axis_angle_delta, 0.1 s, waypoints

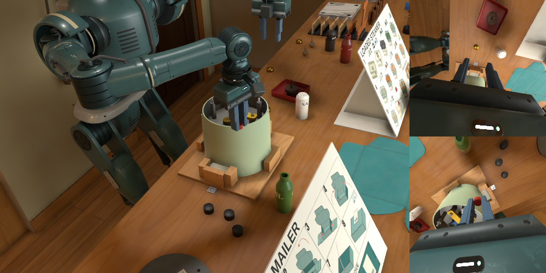R 514 -144 210, 0 0 -100, -30 -95 0, 17. L 426 267 255, 0 1 -100, 100 -1 0, 38. Base. Camera 882 -836 761, -45 66 -60, 86 50 -10

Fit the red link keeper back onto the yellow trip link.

right position: -1.6 8.8 1.8; rotation: 0.00 0.00 1.00 9.5; gripper: 0.0
left position: 0.0 0.0 0.1; rotation: 0.26 0.17 0.95 0.7
base: 0.0 0.0 0.0
